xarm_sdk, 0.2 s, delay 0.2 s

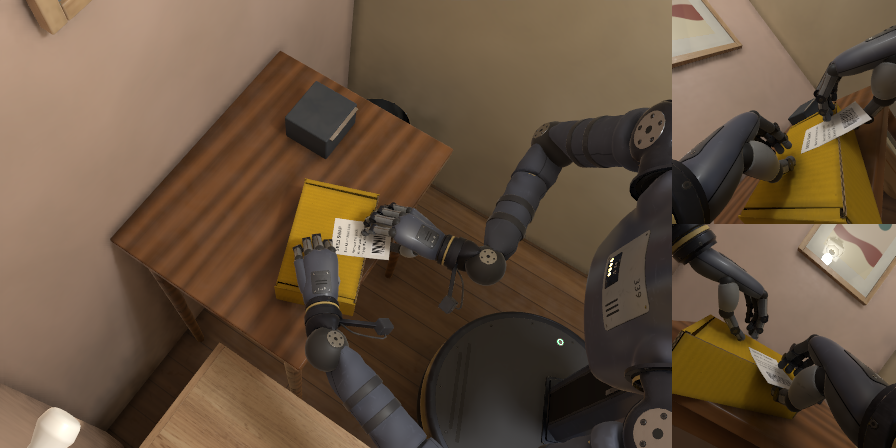R 489 -118 80, 69 -16 -70, 67 -20 71, 28, tips 15 26 124, 21 69 125, 4 69 125, -12 70 121, -28 72 109. L 579 -53 97, 20 -59 -78, -24 75 -62, 11, tips 16 -34 124, 21 -60 125, 4 -60 125, -12 -61 122, -28 -63 110. Base. Camera 493 411 1264, 6 -41 -91, -98 -21 3
right.set_servo_cartesian([489.3, -118.0, 79.9, 134.8, -1.8, 75.0])
right.set_gripper_position(247)
right.move_thumb(14.9, 25.8, 123.9)
right.move_index(20.6, 68.6, 125.2)
right.move_middle(4.0, 68.8, 125.5)
right.move_ring(-12.3, 69.7, 121.5)
right.move_little(-28.0, 71.6, 109.1)
left.set_servo_cartesian([578.6, -53.0, 96.6, -141.5, 0.3, -162.0])
left.set_gripper_position(99)
left.move_thumb(16.1, -34.0, 123.8)
left.move_index(20.9, -60.3, 125.4)
left.move_middle(4.0, -60.0, 125.0)
left.move_ring(-12.3, -61.4, 121.7)
left.move_little(-27.6, -63.2, 109.6)
base.move(0.0, 0.0, 0.0)

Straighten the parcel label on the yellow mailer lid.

right.set_servo_cartesian([483.2, -116.3, 79.9, 134.9, -1.3, 83.5])
right.set_gripper_position(262)
right.move_thumb(14.6, 24.5, 124.0)
right.move_index(20.5, 69.1, 125.4)
right.move_middle(4.1, 69.0, 125.6)
right.move_ring(-12.3, 69.5, 121.4)
right.move_little(-28.0, 72.0, 109.1)
left.set_servo_cartesian([575.9, -54.0, 89.4, -141.9, 0.1, -162.2])
left.set_gripper_position(226)
left.move_thumb(20.1, -20.2, 126.3)
left.move_index(20.9, -60.5, 125.5)
left.move_middle(4.0, -60.2, 125.1)
left.move_ring(-12.3, -60.9, 121.6)
left.move_little(-27.6, -63.1, 109.6)
base.move(-0.1, 0.0, 0.0)
